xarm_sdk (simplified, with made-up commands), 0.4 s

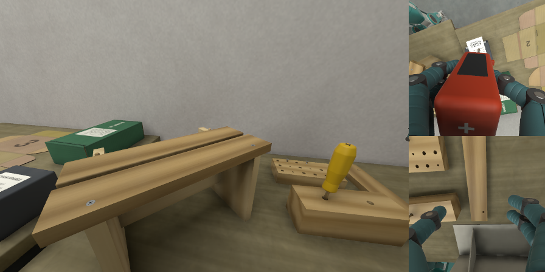R 469 -487 954, 1 8 -100, -22 -97 -8, 84, tips 0 -51 145, 12 50 147, -12 50 147. L 366 446 1203, -4 -4 -100, 55 84 -5, 35, tips 0 23 143, 12 -28 147, -12 -28 147. Base. Head 0 22. Camera 201 0 1069, 93 0 -38, 0 -100 0
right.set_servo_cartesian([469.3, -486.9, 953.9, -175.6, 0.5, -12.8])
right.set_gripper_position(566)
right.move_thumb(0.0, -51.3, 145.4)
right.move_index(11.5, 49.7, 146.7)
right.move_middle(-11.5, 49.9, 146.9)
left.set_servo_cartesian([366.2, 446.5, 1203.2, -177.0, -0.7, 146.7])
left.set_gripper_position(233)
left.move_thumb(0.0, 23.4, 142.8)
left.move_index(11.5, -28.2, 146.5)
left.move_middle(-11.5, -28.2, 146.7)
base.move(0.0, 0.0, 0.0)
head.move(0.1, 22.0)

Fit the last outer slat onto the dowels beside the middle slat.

right.set_servo_cartesian([469.8, -491.9, 858.3, -175.8, 0.3, -13.3])
right.set_gripper_position(568)
right.move_thumb(0.0, -50.9, 145.3)
right.move_index(11.5, 50.2, 146.6)
right.move_middle(-11.5, 50.2, 146.9)
left.set_servo_cartesian([366.3, 446.4, 1204.1, -177.0, -0.7, 146.7])
left.set_gripper_position(134)
left.move_thumb(0.0, -19.4, 116.8)
left.move_index(11.5, 12.0, 129.3)
left.move_middle(-11.5, 11.9, 129.5)
